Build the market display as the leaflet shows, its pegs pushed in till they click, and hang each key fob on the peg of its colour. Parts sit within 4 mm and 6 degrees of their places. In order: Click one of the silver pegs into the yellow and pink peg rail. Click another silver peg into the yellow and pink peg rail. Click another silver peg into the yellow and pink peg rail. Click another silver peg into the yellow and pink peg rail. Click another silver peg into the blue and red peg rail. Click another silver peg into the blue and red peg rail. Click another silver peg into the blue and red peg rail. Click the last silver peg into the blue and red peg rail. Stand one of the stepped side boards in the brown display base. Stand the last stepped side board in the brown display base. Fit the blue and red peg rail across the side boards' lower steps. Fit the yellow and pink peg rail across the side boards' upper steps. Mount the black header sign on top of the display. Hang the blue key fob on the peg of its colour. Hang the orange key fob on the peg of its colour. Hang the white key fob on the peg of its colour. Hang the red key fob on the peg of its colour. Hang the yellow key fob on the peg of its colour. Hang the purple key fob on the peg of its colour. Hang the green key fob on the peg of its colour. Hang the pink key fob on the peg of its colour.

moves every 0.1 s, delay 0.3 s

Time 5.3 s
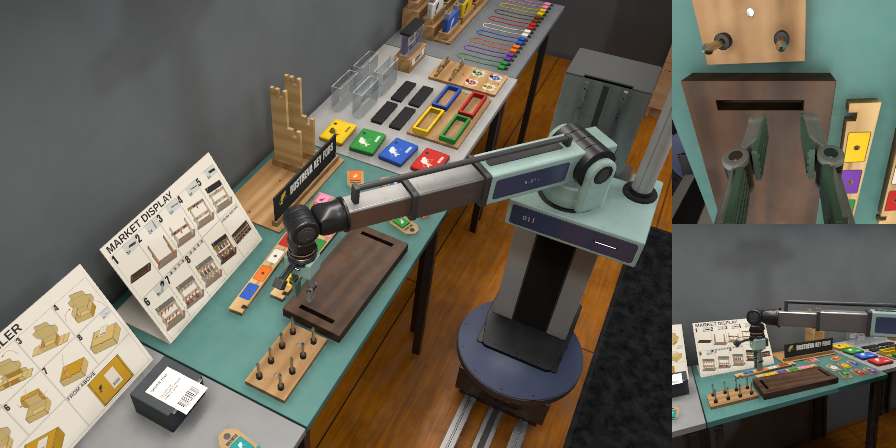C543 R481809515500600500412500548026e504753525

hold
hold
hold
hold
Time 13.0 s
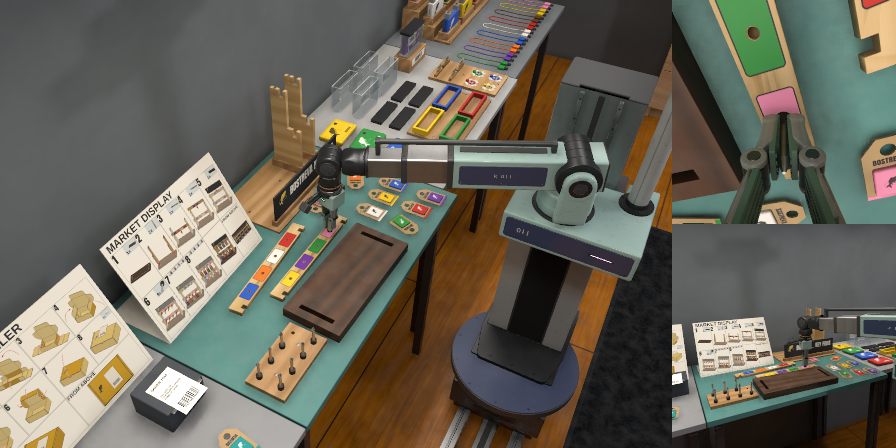C543 R497827598500600500428500569006e522768595

hold
hold
hold
hold
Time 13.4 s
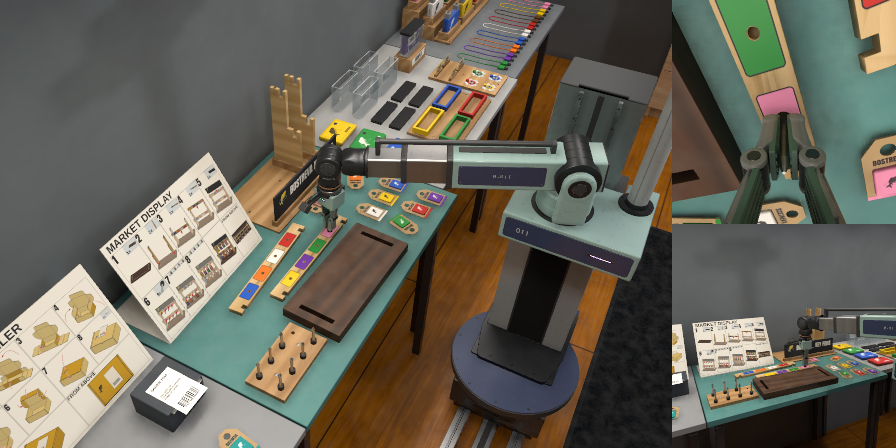C543 R497827598500600500428500569006e522768595

hold
R500499500
R500494500
R500486500
R500474500
R499463498
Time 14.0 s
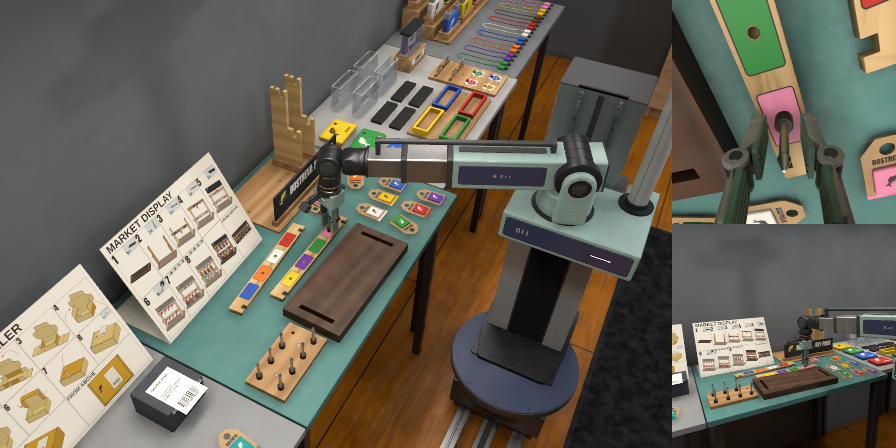C543 R497827598500600500428500569026e522768595

R498456489
R497455477
R496460458
R495467443
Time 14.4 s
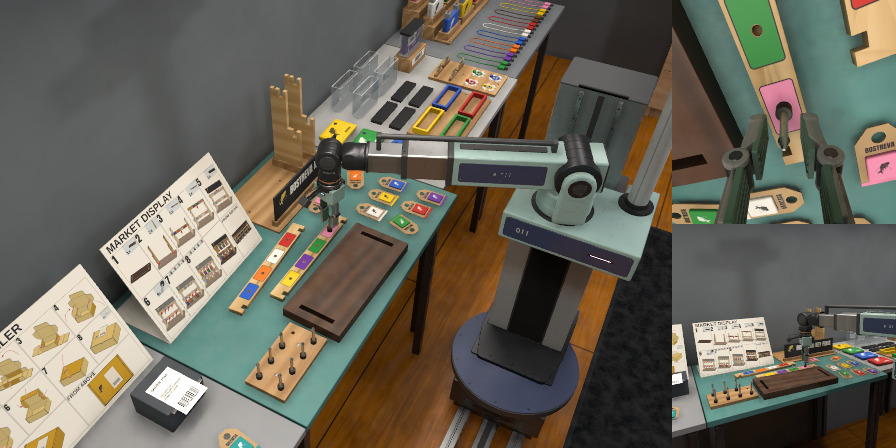C543 R497820598500600500428500569026e522762595

R494475431
R493481426
R492487423
R492490422500501500500
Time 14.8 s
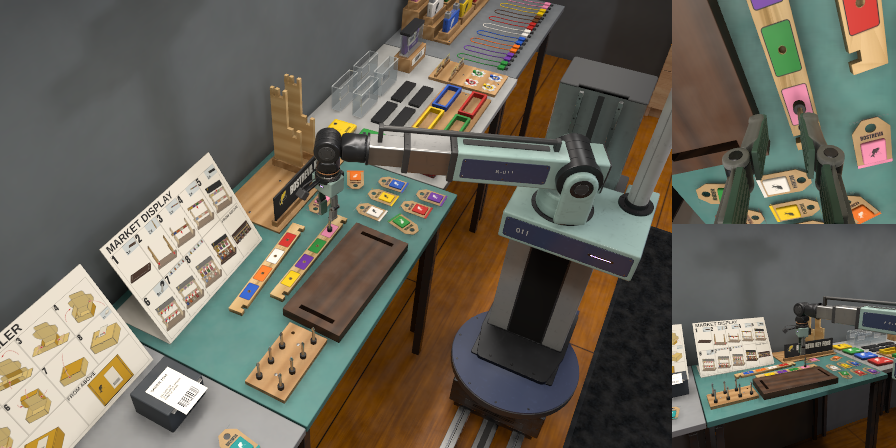C543 R496807588500600500428500569026e521751586

R493492422
R493494422
R493496422
R493499421
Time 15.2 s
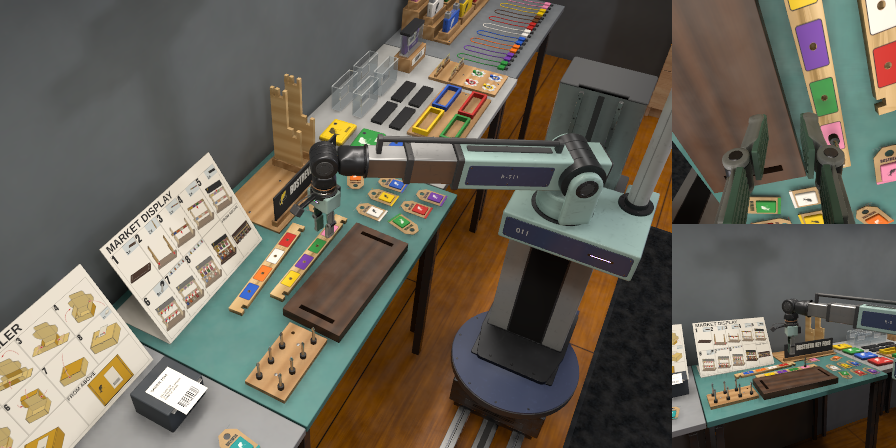C543 R493801561500600501428499569026e518746561

R493502421
R493505422
R493510423
R493515425
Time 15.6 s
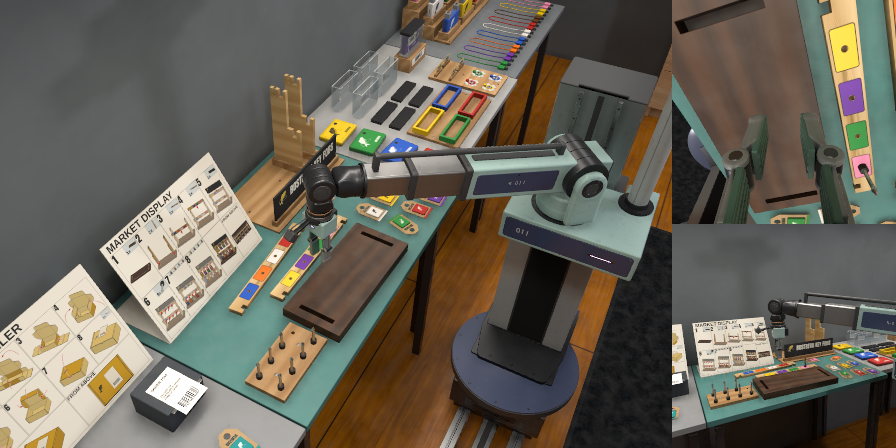C543 R492800540500600501428499570026e516745545

R494520432
R495523442
R496522457
R498519471
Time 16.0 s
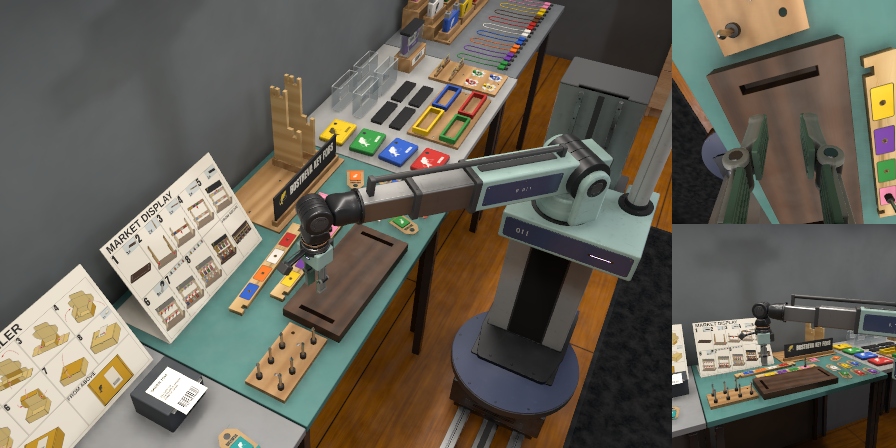C543 R489803516500600501428499570026e513747524

R499513483
R499509491
R499505496
hold
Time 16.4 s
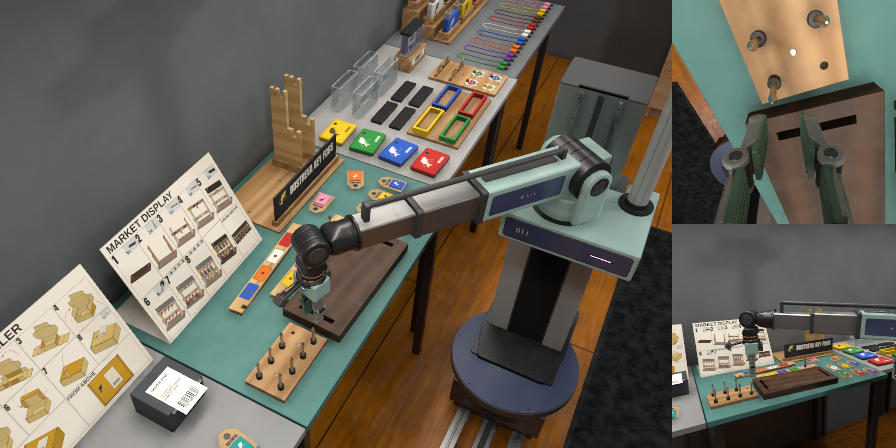C543 R488809500500600501428499570026e511753511

hold
hold
R501505500
R502510500
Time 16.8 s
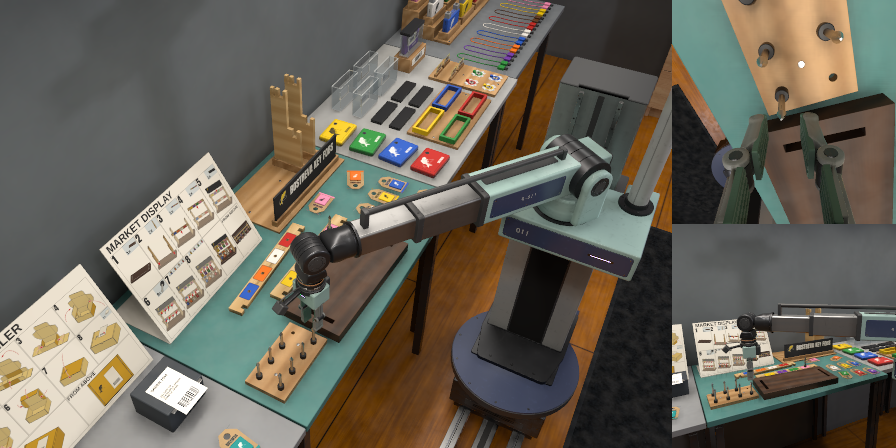C543 R488812498500600500428500570026e510755509

R502519500
R502525500500499500500
R501529500
R501530500
R500525499
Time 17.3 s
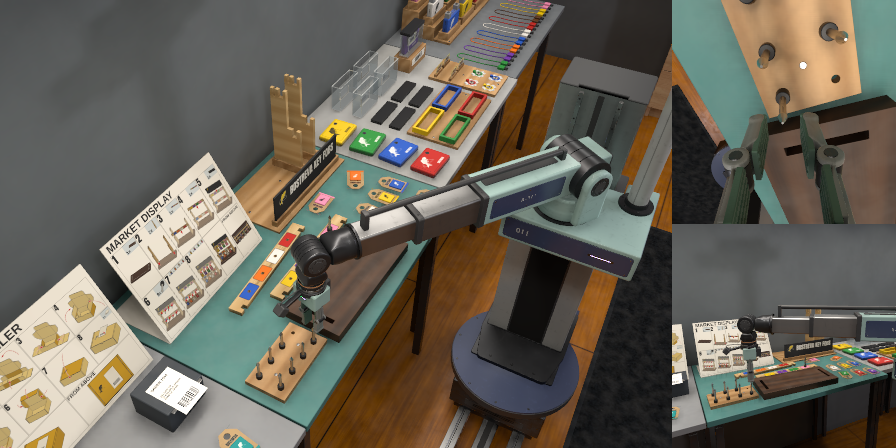C543 R488814498500600500428500570026e511757509

R500520499
R500513500
R500508500
hold
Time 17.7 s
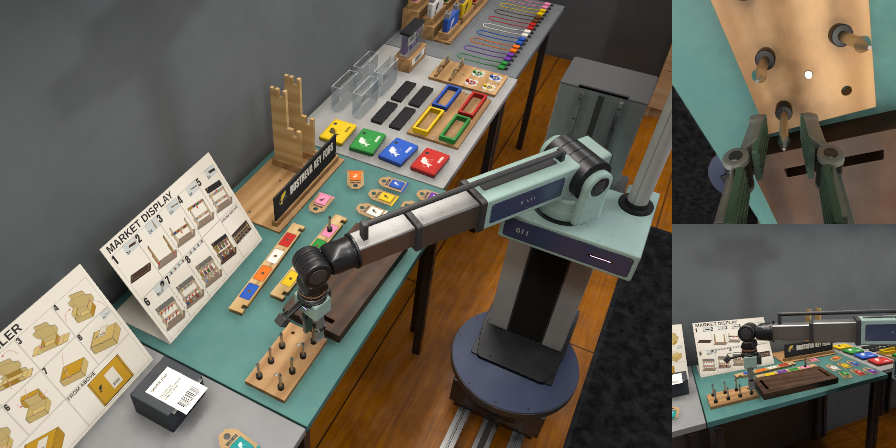C543 R488823498500600500428500569026e511765509

hold
hold
R500500500500500500474
hold
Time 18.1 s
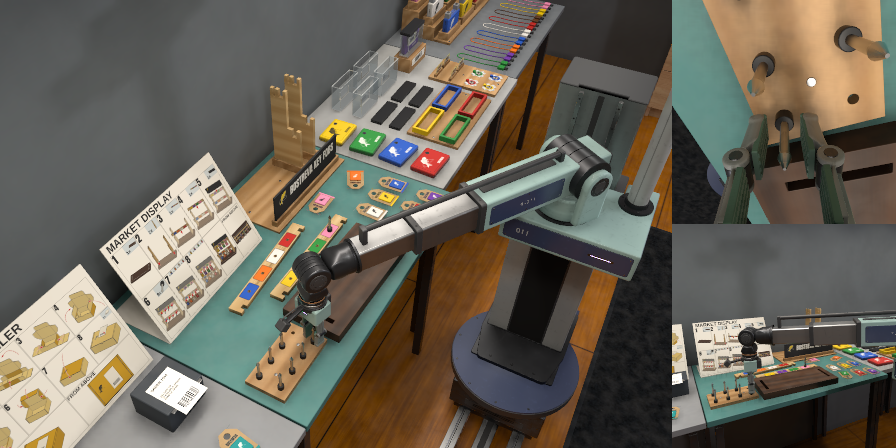C543 R488826498500600500428500569026e511768509

hold
hold
hold
hold
hold
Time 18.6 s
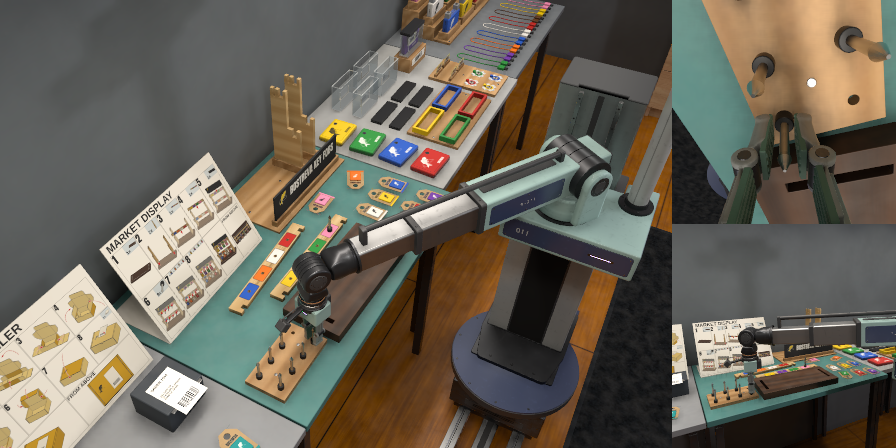C543 R488827498500600500428500569007e511768509

hold
R500495500
R500488502
R501479509
R501472519
R501470537
